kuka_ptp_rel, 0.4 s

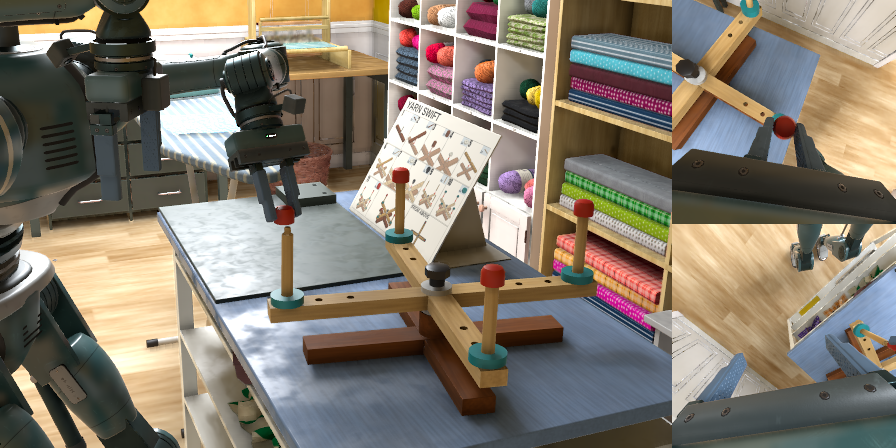R joints -7 127 28 110 -50 93 -148, 353 -326 360, 0 0 -100, 0 100 0, 110. L joints 96 20 -85 103 -100 71 35, 464 -59 235, 32 -38 -87, -77 -64 0, 29. Torso joints 397. Base. Camera 744 -1241 634, -16 93 -33, 99 17 0

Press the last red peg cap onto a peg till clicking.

R: PTP_REL {A1 -0.02, A2 -0.05, A3 -0.03, A4 -0.03, A5 -0.04, A6 0.00, A7 -0.05}
L: PTP_REL {A1 -1.26, A2 -0.72, A3 -1.03, A4 -0.69, A5 -1.58, A6 -1.11, A7 0.15}
L: GRIP(1.1)
